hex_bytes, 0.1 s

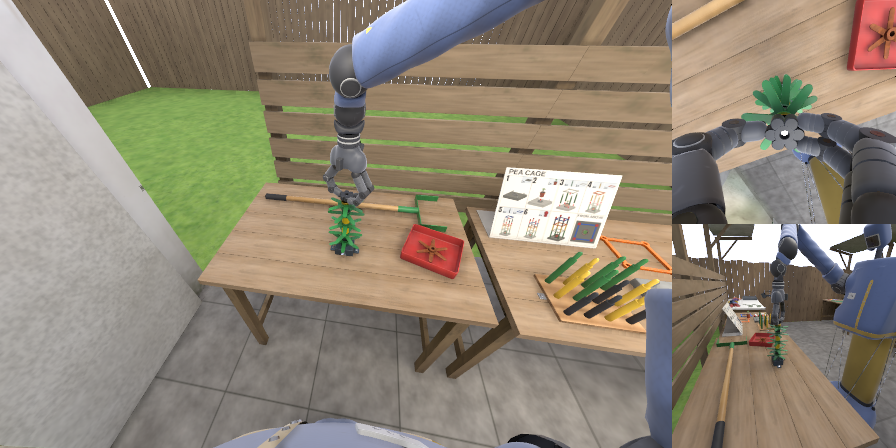R 33 433 581, 0 100 -1, 82 -1 -58, 33, tips 0 -31 159, 15 24 159, -15 25 159. Base. Head 1 43. Camera 689, 0 69 73, 100 0 0

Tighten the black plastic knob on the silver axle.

8008008007EE802A74E21800800800800800800800800800800800800800800
